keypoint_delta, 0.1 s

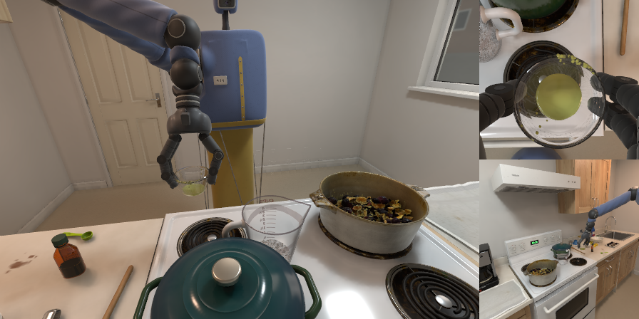R -131 274 503, 2 92 -39, -100 -1 -7, 72, tips 0 -49 176, 15 45 178, -15 46 178. Camera 464, -1 41 91, 100 4 0

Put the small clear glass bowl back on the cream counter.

R453518494480499494509500505t500518498i500484498m500483498
